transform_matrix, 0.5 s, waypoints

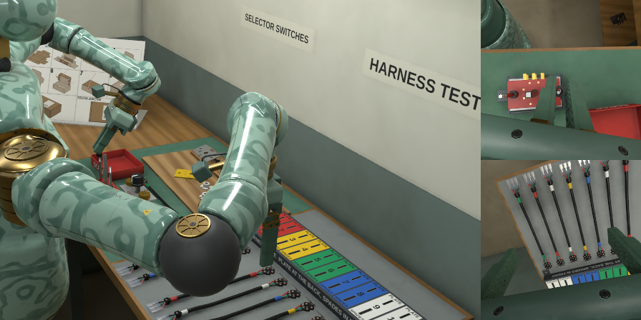R 380 -322 234, 0 0 -100, 0 100 0, 110. L 332 343 137, -53 11 -84, 21 98 0, 13. Base. Camera -77 -1044 764, 47 78 -41, 87 -49 6
right matrix: -1.000 0.005 0.001 0.380 0.005 1.000 0.003 -0.322 -0.001 0.003 -1.000 0.234; gripper: 0.110
left matrix: -0.825 0.206 -0.526 0.332 0.175 0.978 0.109 0.343 0.537 -0.002 -0.843 0.137; gripper: 0.013
base: 0.000 0.000 0.000

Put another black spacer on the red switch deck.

right matrix: -1.000 0.005 0.001 0.380 0.005 1.000 0.003 -0.322 -0.001 0.003 -1.000 0.233
left matrix: -0.827 0.206 -0.523 0.333 0.179 0.978 0.103 0.342 0.533 -0.008 -0.846 0.084; gripper: 0.008
